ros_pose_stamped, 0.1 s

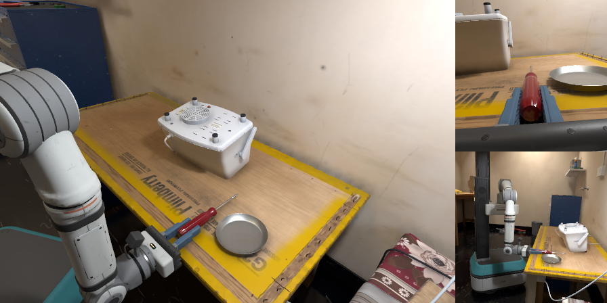R 182 -534 13, 87 -50 3, -50 -87 0, 25. Base. Camera -262 -711 528, 83 18 -52, 23 -97 4
pose: {position: {x: 0.1822, y: -0.5339, z: 0.0133}, orientation: {x: 0.673, y: -0.180, z: 0.693, w: 0.186}}
gripper: {position: 0.0255}
base: {forward: 0.0000, left: 0.0000, turn_left: 0.000}

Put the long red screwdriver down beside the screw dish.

pose: {position: {x: 0.1822, y: -0.5339, z: 0.0121}, orientation: {x: 0.673, y: -0.181, z: 0.693, w: 0.186}}
gripper: {position: 0.0365}
base: {forward: -0.0001, left: 0.0000, turn_left: 0.000}
